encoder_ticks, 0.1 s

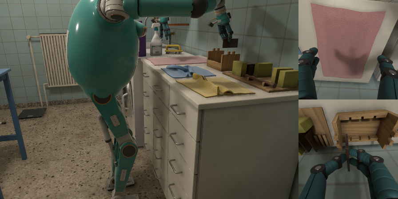R joints 88 37 -57 71 64 -87 -39, 641 -120 1034, 40 -2 -92, 4 100 -1, 1, tips 0 -10 145, 12 8 146, -12 8 146. L joints 72 80 -50 122 92 -93 -31, 400 272 1030, 14 0 -99, 0 100 0, 126, tips 0 75 145, 12 -74 147, -12 -74 147. Torso joints 487. Base. Camera -105 -1234 1133, 23 91 -34, 97 -25 -1
3048,2471,1398,2853,2778,1053,1600,1,0,-10,145,12,8,146,-12,8,146,2869,2955,1484,3436,3098,991,1701,126,0,75,145,12,-74,147,-12,-74,147,487,0,0,2048

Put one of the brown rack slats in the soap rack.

3054,2430,1390,2838,2763,1054,1625,0,0,2,140,12,-1,143,-12,-2,142,2870,2954,1484,3436,3098,991,1701,126,0,75,145,12,-74,147,-12,-74,147,487,0,0,2048
